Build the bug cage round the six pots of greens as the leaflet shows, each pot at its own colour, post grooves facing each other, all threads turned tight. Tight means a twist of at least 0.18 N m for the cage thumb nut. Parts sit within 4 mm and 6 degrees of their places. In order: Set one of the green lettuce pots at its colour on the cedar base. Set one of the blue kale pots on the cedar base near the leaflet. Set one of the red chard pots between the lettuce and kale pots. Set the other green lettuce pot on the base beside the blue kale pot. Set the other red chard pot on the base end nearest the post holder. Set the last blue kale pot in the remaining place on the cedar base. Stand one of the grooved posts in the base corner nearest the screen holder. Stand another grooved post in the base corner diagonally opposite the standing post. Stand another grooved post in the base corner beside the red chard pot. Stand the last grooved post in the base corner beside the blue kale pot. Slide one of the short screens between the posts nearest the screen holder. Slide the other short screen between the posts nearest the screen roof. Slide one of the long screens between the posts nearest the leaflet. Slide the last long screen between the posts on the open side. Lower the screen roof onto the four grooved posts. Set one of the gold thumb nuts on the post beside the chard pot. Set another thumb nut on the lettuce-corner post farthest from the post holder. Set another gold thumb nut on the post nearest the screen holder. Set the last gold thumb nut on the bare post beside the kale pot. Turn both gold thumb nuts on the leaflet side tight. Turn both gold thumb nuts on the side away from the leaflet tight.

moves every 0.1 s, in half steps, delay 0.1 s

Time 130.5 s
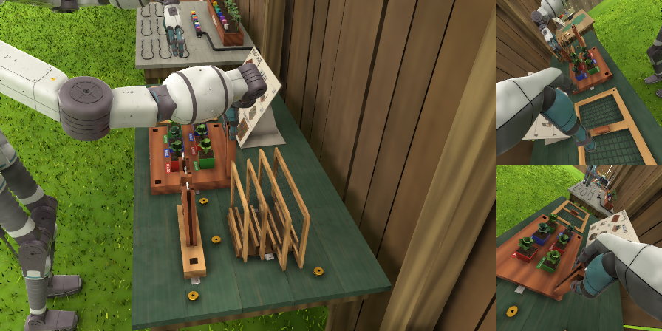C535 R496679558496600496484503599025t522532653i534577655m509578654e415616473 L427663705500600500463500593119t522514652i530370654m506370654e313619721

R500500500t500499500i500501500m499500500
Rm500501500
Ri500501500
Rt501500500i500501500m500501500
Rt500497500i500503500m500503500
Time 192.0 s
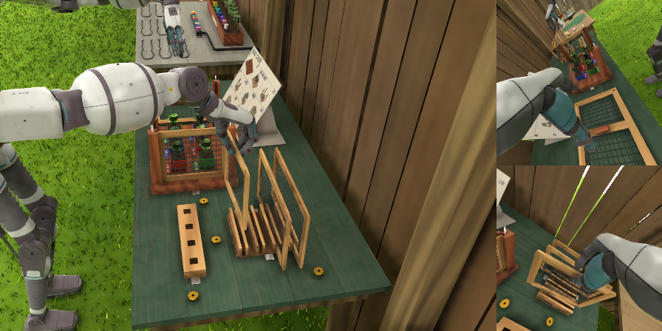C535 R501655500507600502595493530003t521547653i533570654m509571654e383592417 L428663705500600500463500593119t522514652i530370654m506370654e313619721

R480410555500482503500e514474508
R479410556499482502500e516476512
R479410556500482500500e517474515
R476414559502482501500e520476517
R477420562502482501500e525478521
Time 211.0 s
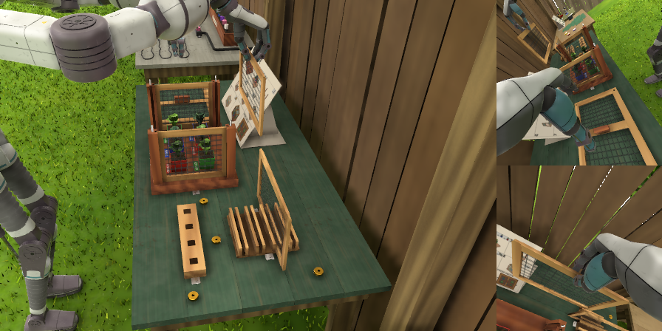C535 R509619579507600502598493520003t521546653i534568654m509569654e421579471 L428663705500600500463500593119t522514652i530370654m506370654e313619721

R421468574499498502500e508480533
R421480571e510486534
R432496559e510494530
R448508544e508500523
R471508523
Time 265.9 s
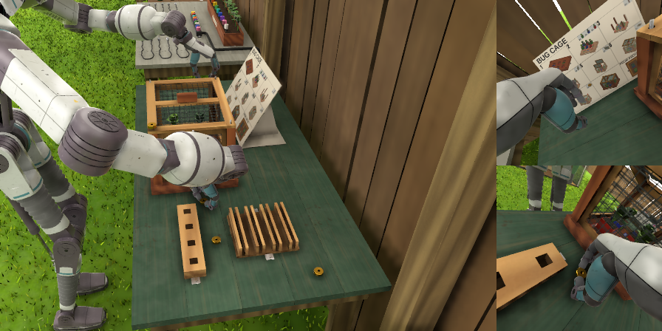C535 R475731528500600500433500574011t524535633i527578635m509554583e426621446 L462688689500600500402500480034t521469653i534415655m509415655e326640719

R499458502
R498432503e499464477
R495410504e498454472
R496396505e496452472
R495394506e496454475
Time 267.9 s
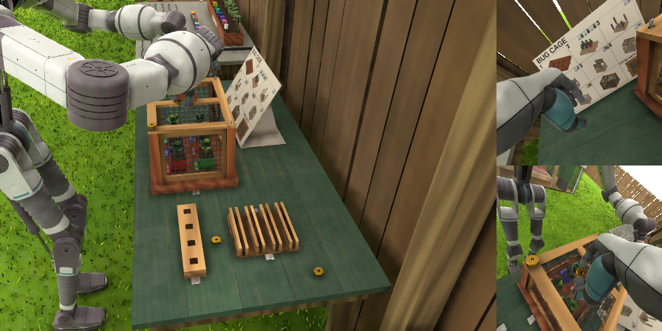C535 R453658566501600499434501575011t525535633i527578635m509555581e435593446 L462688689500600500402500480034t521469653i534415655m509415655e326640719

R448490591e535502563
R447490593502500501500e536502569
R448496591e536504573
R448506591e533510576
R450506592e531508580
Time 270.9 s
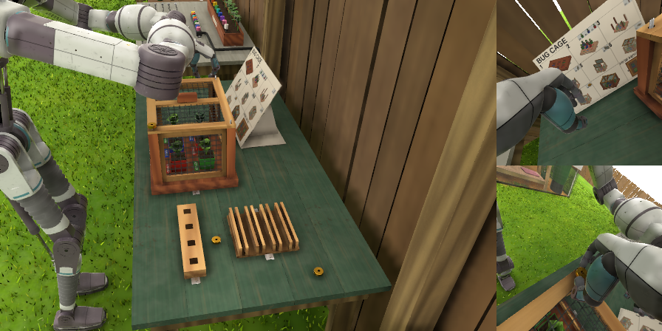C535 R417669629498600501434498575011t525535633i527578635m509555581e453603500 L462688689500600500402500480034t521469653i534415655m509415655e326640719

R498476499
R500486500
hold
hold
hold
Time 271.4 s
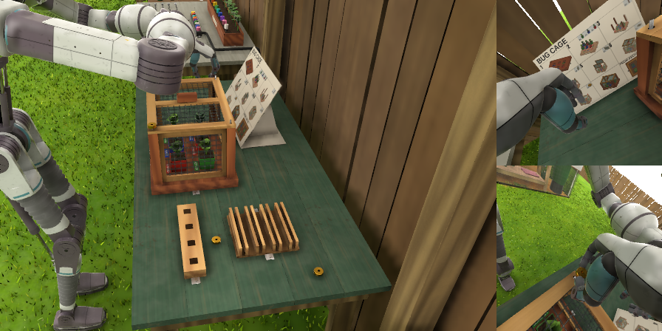C535 R417663629498600501434498575011t525535633i527578635m509555581e453600500 L462688689500600500402501480034t521469653i534415655m509415655e326640719

R499508502488500506500
R498514503476500512500
R499512504481498509500
R500504503
hold
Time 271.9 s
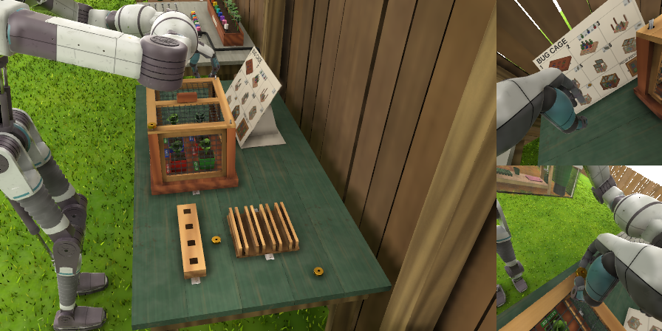C535 R417666629492599490433502575011t525535633i527578635m509555581e454600506 L462688689500600500402500480034t521469653i534415655m509415655e326640719

R500498497500502500500
hold
hold
hold
hold
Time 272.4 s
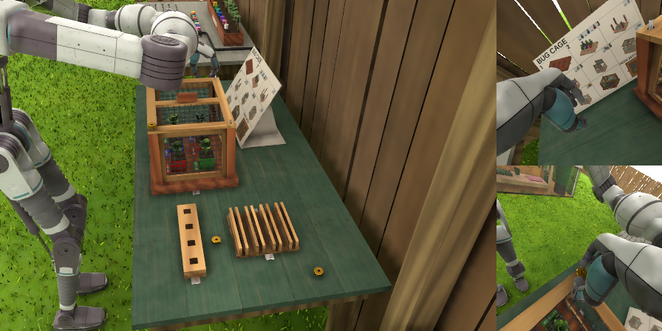C535 R417665629492599490434503575011t525535633i527578635m509555581e454600506 L462688689500600500402501480034t521469653i534415655m509415655e326640719

R499506502
R496512502498500499500
R497516500
R502514501e500500503
R502514501
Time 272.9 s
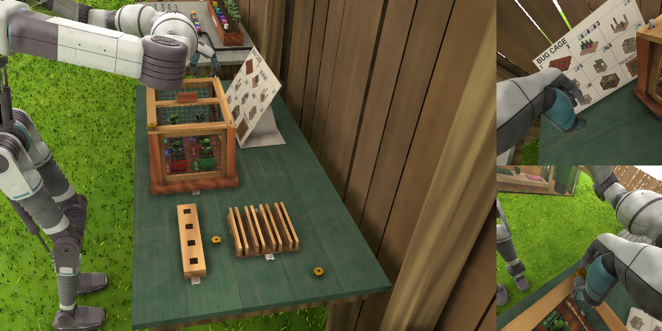C535 R416668629493599489434504575011t525535633i527578635m509555581e454600507 L462688689500600500402500480034t521469653i534415655m509415655e326640719

R500512500
R498508499
R500502500
hold
hold
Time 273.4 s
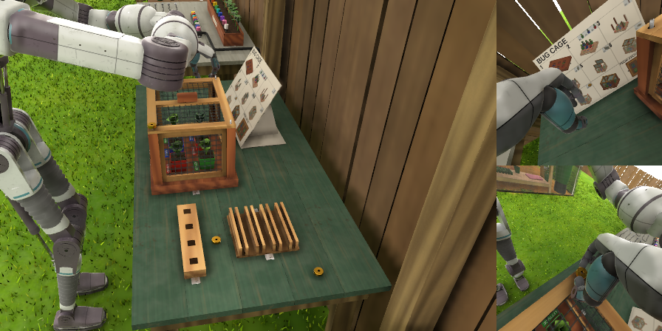C535 R416670629493599489434504575011t525536633i527578635m509555581e454601507 L462688689500600500402501480034t521469653i534415655m509415655e326640719

Rt500501500m500500499
Ri500499499m500500499
Rt500499500i500501500m500500501
Rm500500501
Rt500499500i500501500
Rt500498500i500501500
Rt500496500i500503500
Rt500495500i499506500m500499503
Rt500497500m500499507
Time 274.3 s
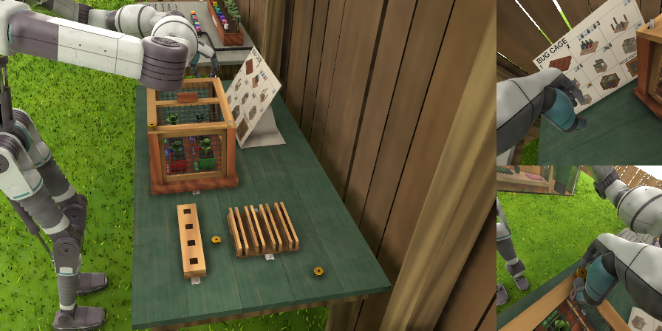C535 R416670629493599489434504575017t524532633i526582635m509555582e454601507 L462688689500600500402500480034t521469653i534415655m509415655e326640719

Rt499500500i499503500m500500507
Rt500501500m500500507
hold
Rm500500503
hold
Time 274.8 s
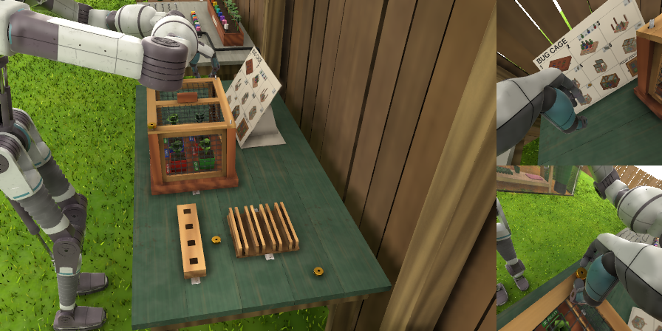C535 R416670629493599489434504575019t524530633i525586635m509554592e454601507 L462688689500600500402501480034t521469653i534415655m509415655e326640719

hold
R501472498
R504444491t500498500i500502500
R519438464501500498500t500497501i500503500e504460458
R531452434501502498500e497466426
R542474412501504498500t500499500e490482406
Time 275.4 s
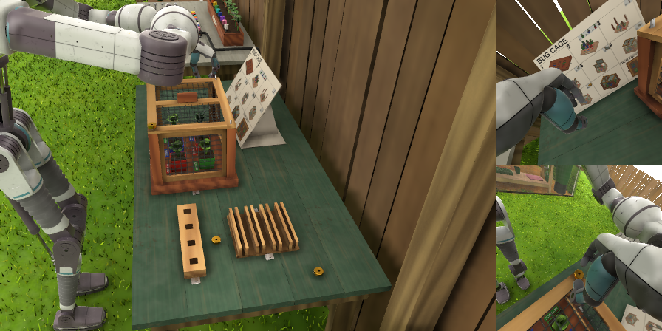C535 R419660624494599489434504575023t524528633i525588635m509554593e455596503 L462688689501600500402501480034t521469653i534415655m509415655e326640719

R547494403501506498500e483494398
R548504401e477500396
R548504404500504500500e472498400
R549504407501506498500e467494404
R548506404501506498500e464496407
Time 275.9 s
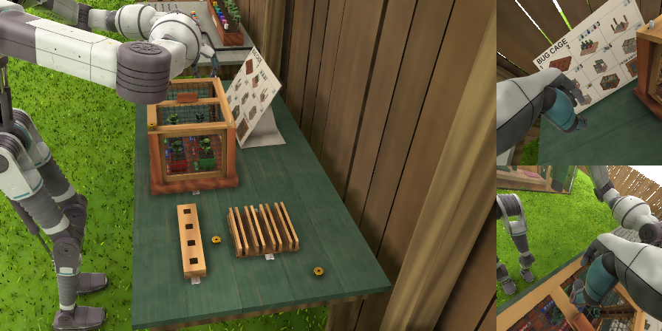C535 R432658598495599492438503578023t524528633i525589635m509554593e449593476 L462688689501600500402501480034t521469653i534415655m509415655e326640719

R547504403501504498500e462496410
R548506401501504498500e460496416
R549504402501504498500e456494421
R548504404500504500500e454494427
R547504405498506499500e452494433
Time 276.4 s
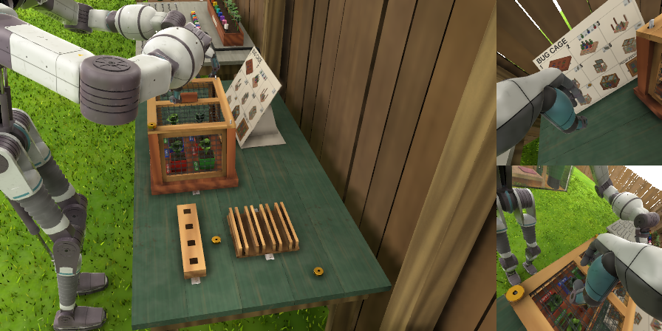C535 R445660572496600494441502581024t524528633i525589635m509554593e438593451 L462688689501600500402501480034t521469653i534415655m509415655e326640719

R548506404500506497500e453494436
R548506404501504498500e453492438
R548508404501504498500e456494445
R550514405501504498500e455496452
R546528407501506498500e460502460
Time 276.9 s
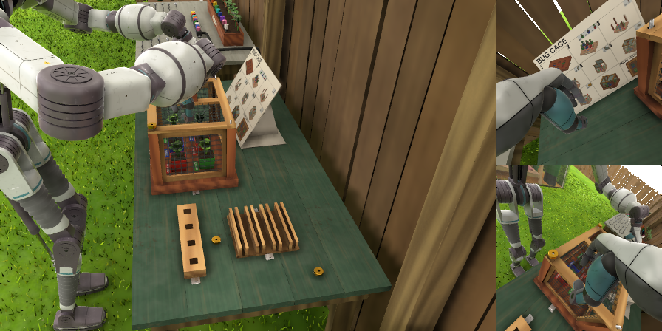C535 R458661545497600496445502584024t524528633i525589635m509554593e425591433 L462688689501600500402501480034t521469653i534415655m509415655e326640719

R543544415e466508468
R540562422500504497500e475514477
R539570427500504497500e479516482
R538570428500504497500e481516486
R536572427500504497500e484518491
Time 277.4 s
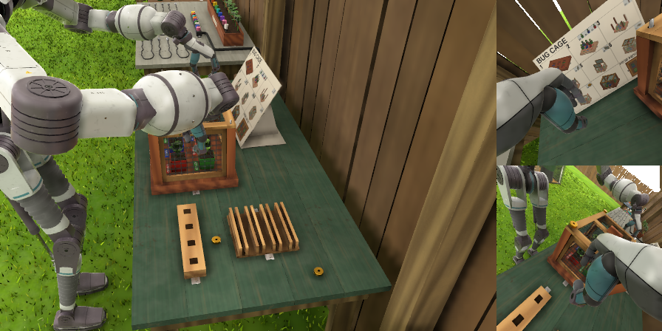C535 R470676523498600497449501586024t524528633i525589635m509554593e416594425 L462688689500600500402500480034t521469653i534415655m509415655e326640719

R536572427501504498500e488520493
R535574429501504498500e491520496
R535574429500504497500
R538570428500504497500
R538572428500504497500
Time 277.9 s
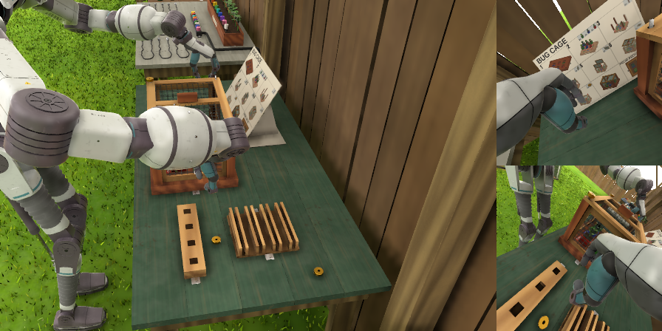C535 R479696503498600499452500588024t524528633i525589635m509554593e413599423 L462688689501600500402501480034t521469653i534415655m509415655e326640719

R535574429500504497500
R534572430500504497500e507524515
R531560441e508520516
R523544455500502497500e508518513
R509526477
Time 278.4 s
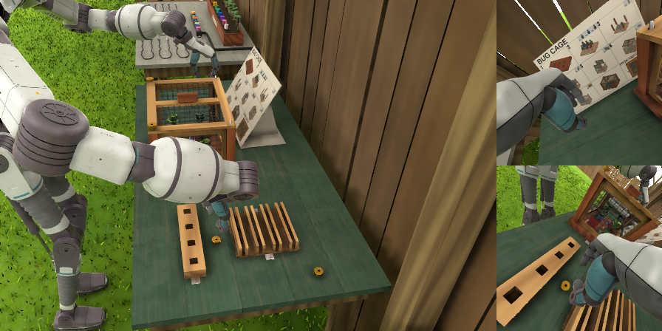C535 R488714485499600500454500589024t524528633i525589635m509554593e414607427 L462688689501600500402501480034t521469653i534415655m509415655e326639719

R503508492
hold
hold
R497518500
R497538500
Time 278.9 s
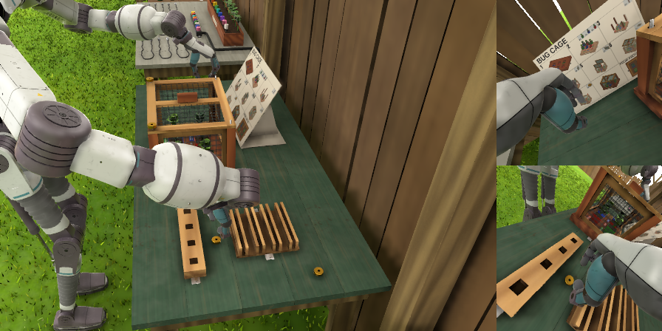C535 R489716483500600500455500589024t524528633i525589635m509554593e414608428 L462688689500600500402501480034t521469653i534415655m509415655e326640719

R497550500
R499550502501500498500
R499542502
R498532499
R500522500e507506508
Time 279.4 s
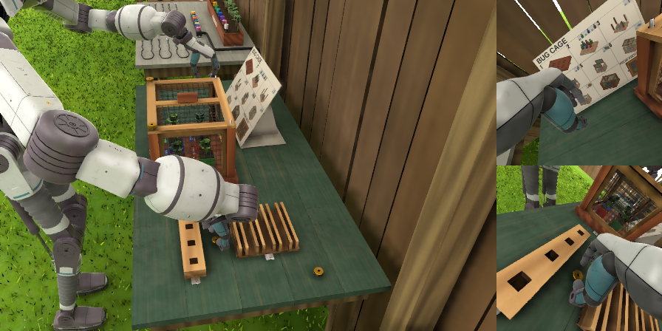C535 R488729483500600500455500589024t524528633i525589635m509554593e415615431 L462688689500600500402500480034t521469653i534415655m509415655e326640719

R499520502
R500512500
hold
hold
Rt500502500i500498500
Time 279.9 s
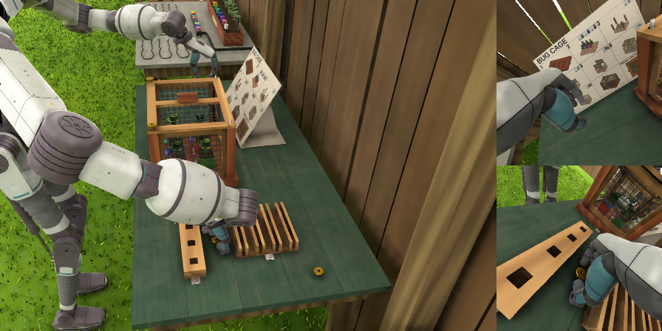C535 R488732483500600500455500589023t524528633i525589635m509554593e416616433 L462688689500600500402501480034t521469653i534415655m509415655e326640719

Rt500505500i500495500
Ri500495500
Ri501495500
Rt500502500i501495500
Ri501495500
Rt500502500i500495500
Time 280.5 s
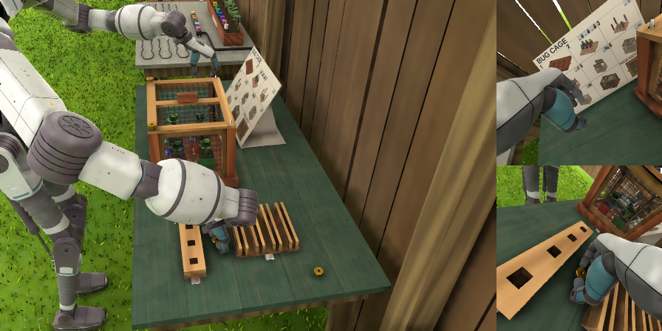C535 R488732484500600500455500589015t524533633i526582635m509554593e416616433 L462688689500600500402500480034t521469653i534415655m509415655e326640719

Rt500503500i500495500
Rt500499500i500499500
Rt500501499i500498499m500500498
Rt500503498i500498498m500499496
Rt500505498i501496498
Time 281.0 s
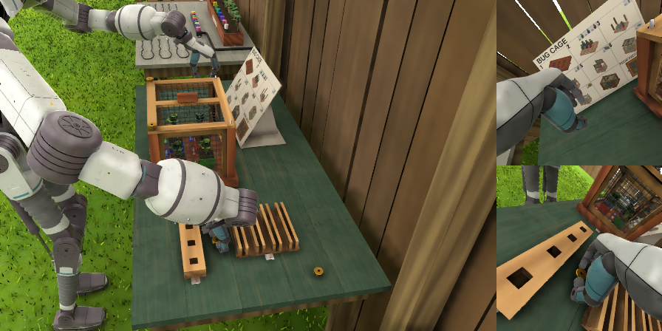C535 R488732484500600500455500589013t524533633i526578636m509554592e416616433 L462688689500600500402500480034t521469653i534415655m509415655e326640719

Rt500504499m500500496
Rt500502500m500500496
Rm500500496
R500498500m500500496
R500492500
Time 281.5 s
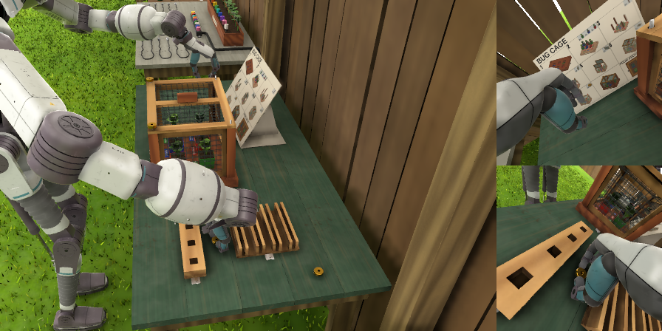C535 R488732484500600500455500589011t524535633i527578635m509554585e416616433 L462688689500600500402501480034t521469653i534415655m509415655e326640719

R500484500t500503499m500501497
R501472506500502500500
R501460513
R502440531500502500500
R505424548500504500500e501464488
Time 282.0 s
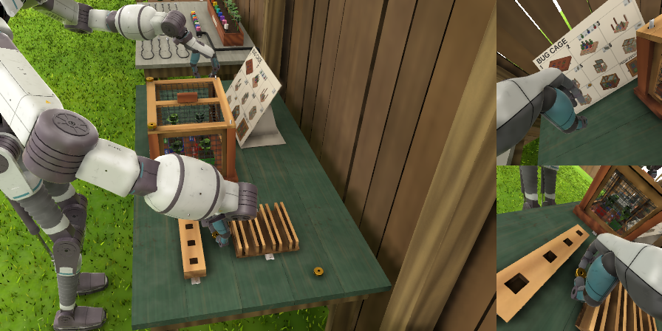C535 R488726485501600500455500589011t524535633i527578635m509555581e415614430 L462688689500600500402501480034t521469653i534415655m509415655e326640719

R507418565502506501500e508462493
R507422572500508503500
R506428574500508503500
R510420574500508500500
R508420573500508500500e517472507
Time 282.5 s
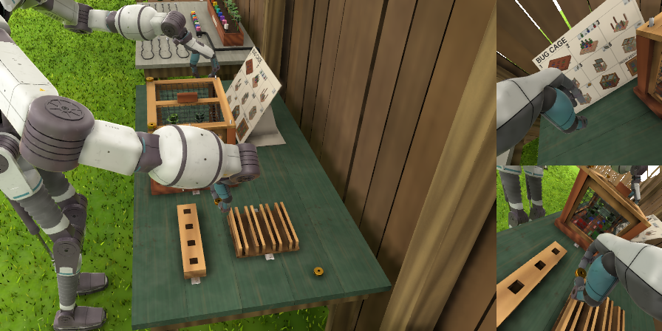C535 R490706502500600500461500592011t524535633i527578635m509555581e417605428 L462688689500600500402500480034t521469653i534415655m509415655e326640719

R507426575502506501500e519474511
R507424575502506501500e519476514
R507424575502508501500e521476515
R509422576502508501500
R507426575502508501500
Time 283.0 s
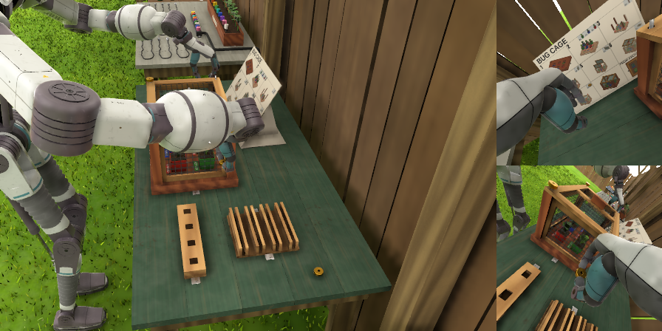C535 R493684522500600500468501595011t524535633i527578635m509555581e422598431 L462688689501600500402501480034t521469653i534415655m509415655e326640719

R507424575500508500500
R509426576500506500500e529474528
R508436583502508501500e534474535
R509448589502510501500
R508470580500508500500
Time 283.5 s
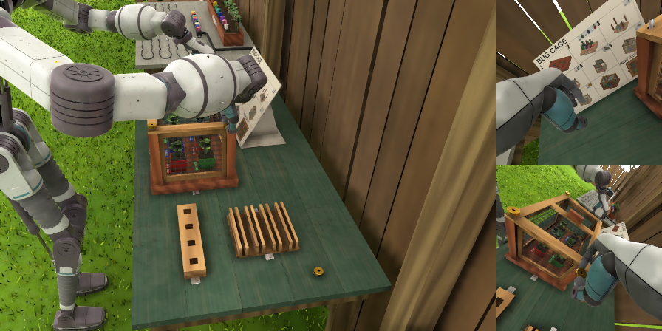C535 R495664543500600500475500597011t524535633i527578635m509555581e429591439 L462688689500600500402501480034t521469653i534415655m509415655e326640719

R508482563501506498500
R504494535
hold
hold
hold
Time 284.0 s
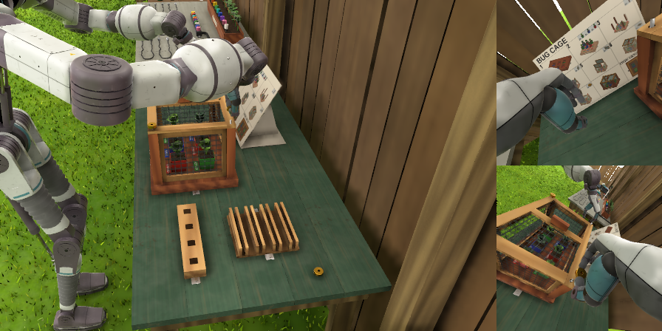C535 R496660557500600500479500598011t524535633i527578635m509555581e435591446 L462688689500600500402500480034t521469653i534415655m509415655e326640719

R500518497500500497500
R500534497498500496500e498504499
R498534496
R500520497498500499500
R500516497498500499500
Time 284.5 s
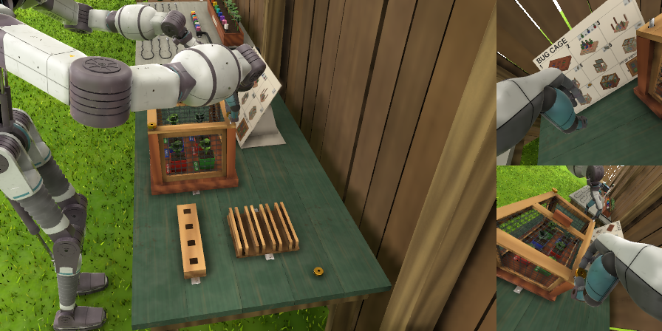C535 R496665556502600499479501598011t524535633i527578635m509555581e435592446 L462688689500600500402500480034t521469653i534415655m509415655e326640719

R500514500
R502514501
R502512501
R500508500
hold
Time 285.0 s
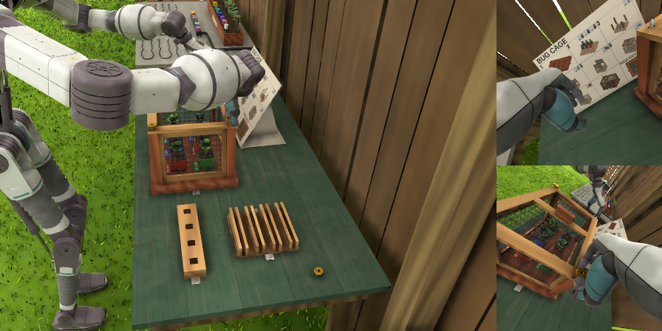C535 R496669556502600498479502598011t524535633i527578635m509555581e435594446 L462688689500600500402500480034t521469653i534415655m509415655e326640719

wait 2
Rt501502499i500497500
Rt500501500i500499500
Rt500499500i500500499
Ri500501499
Rt500499500
Rt500499500i500501500
Rt500496500i500503500
Rt500495500i499507500m500500503
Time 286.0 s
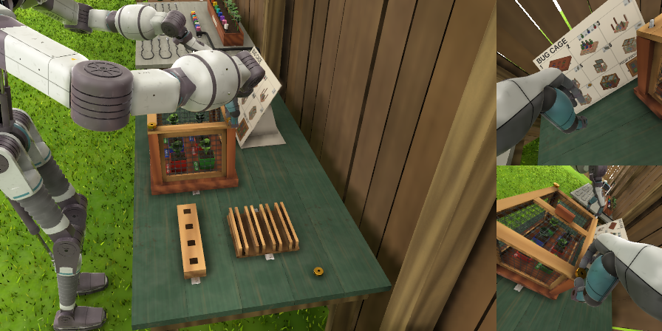C535 R496669556502600499479502598014t524533634i526580635m509555581e435594446 L462688689500600500402500480034t521469653i534415655m509415655e326640719

Rt500497500i499506500m500500507
Rt500500499i499503500m500500508
Rm500500507
Rt500501500m500500505
hold
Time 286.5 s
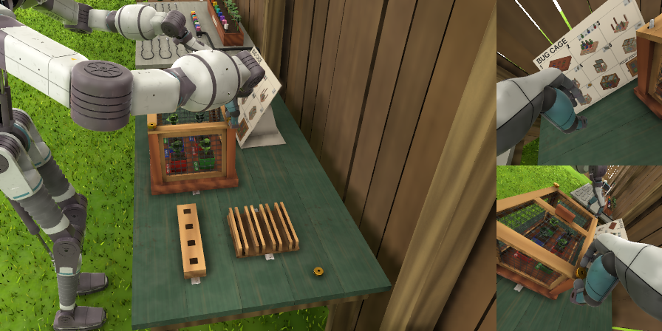C535 R496669556502600499479502598020t524530633i525586635m509555590e435594446 L462688689500600500402500480034t521469653i534415655m509415655e326640719

hold
R501472498500502500500
R506444492500506500500t501498500i500502500
R522442467500520500500i500503500e484466471
R536466437500534500500t500498500e472472457
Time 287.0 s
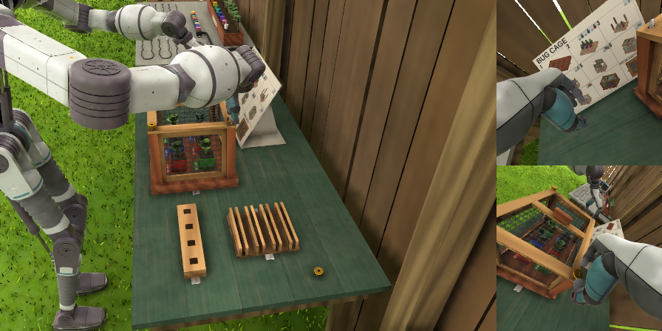C535 R497663555503600499482502598020t524530633i525586635m509554593e434591445 L462688689500600500402501480034t521469653i534415655m509415655e326640719

R549500419500544500500e465488452
R554528416500548500500e465500457
R553548417500548500500e467506464
R552550419501548498500e469506468
R552550419501548498500e473506473
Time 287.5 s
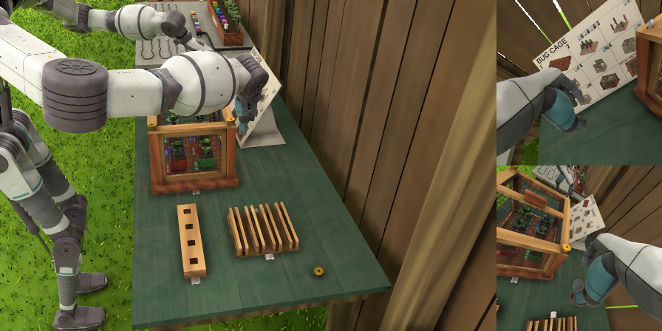C535 R509665535501600498521502598023t524528633i525589635m509555593e426588434 L462688689500600500402501480034t521469653i534415655m509415655e326640719

R550552418500548497500
R552552419500548497500
R552552419500548497500
R553554417500548500500e493504492
R552554419500548500500
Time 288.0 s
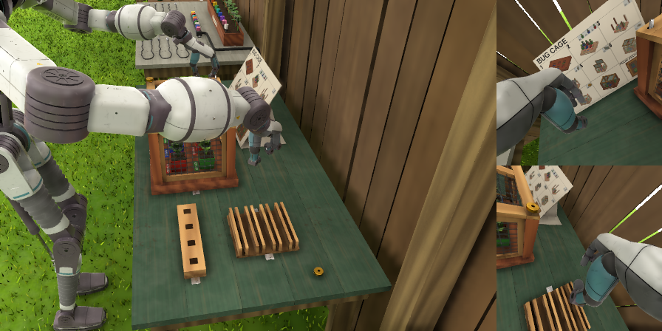C535 R523678513501600498562501579023t524528633i525589635m509555593e421591429 L462688689501600500402501480034t521469653i534415655m509415655e326640719

R552552419500548497500
R552550419500548497500
R552552419498548499500
R552554419498548499500e514514518
R553554417498548499500e516516522
